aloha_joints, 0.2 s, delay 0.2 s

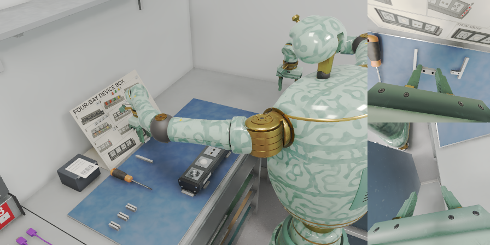R joints 107 61 -105 99 -118 97 -108, 499 -356 118, 0 -1 -100, 90 43 -1, 61. L joints 91 40 -82 54 117 -105 -111, 624 378 97, 0 -1 -100, 37 -93 1, 34. Torso joints 281. Base. Camera -416 778 904, 72 -41 -56, -54 -84 -8
[1.582, 0.695, -1.438, 0.936, 2.047, -1.837, -1.943, 0.31, 1.861, 1.072, -1.833, 1.729, -2.059, 1.694, -1.879, 0.55, 0.281, 0.000, 0.000, 0.000]

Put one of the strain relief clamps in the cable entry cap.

[1.594, 0.740, -1.453, 1.357, 2.075, -1.892, -1.986, 0.01, 1.862, 1.072, -1.833, 1.729, -2.060, 1.695, -1.880, 0.55, 0.281, 0.000, 0.000, 0.000]
